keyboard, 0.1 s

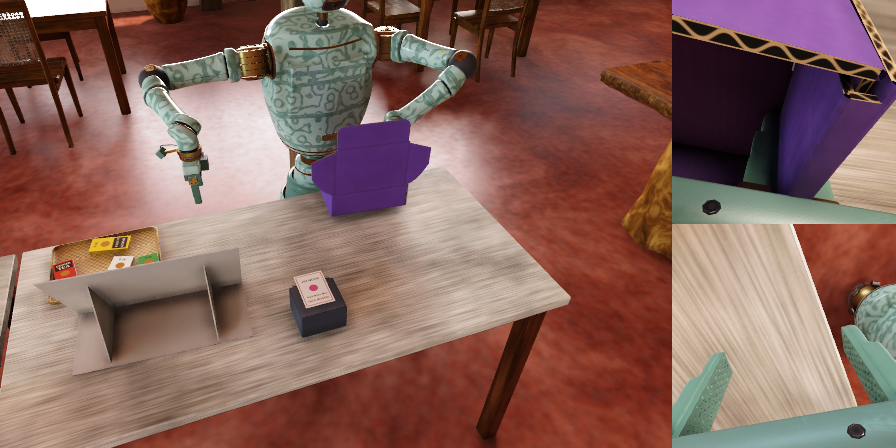R -409 896 1248, 2 100 -1, -18 2 98, 85. L 217 975 1387, 9 93 -35, 97 0 26, 9. Base. Camera 1020, 1 63 77, 100 -1 0

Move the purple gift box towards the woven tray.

L> x9 B 0 -3 0.0
